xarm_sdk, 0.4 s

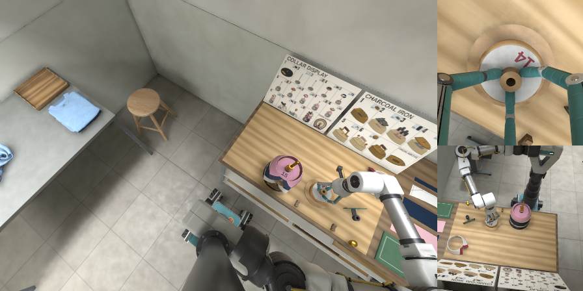R 473 -341 55, 0 0 -100, 10 -99 0, 29, tips 0 -20 200, 20 11 200, -17 10 200. Base. Camera 64 22 1034, 29 21 -93, 58 -82 -1
arm.set_servo_cartesian([472.6, -341.3, 54.6, -179.7, 0.0, 5.8])
arm.set_gripper_position(141)
arm.move_thumb(0.0, -20.0, 200.1)
arm.move_index(19.5, 11.5, 199.6)
arm.move_middle(-17.3, 10.0, 199.9)
base.move(0.0, 0.0, 0.0)

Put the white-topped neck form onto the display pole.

arm.set_servo_cartesian([472.9, -341.7, 60.9, -179.7, 0.0, 5.8])
arm.set_gripper_position(47)
arm.move_thumb(0.0, 2.0, 191.7)
arm.move_index(-5.8, -4.0, 189.6)
arm.move_middle(8.2, -4.8, 188.9)
base.move(0.0, 0.1, 0.0)
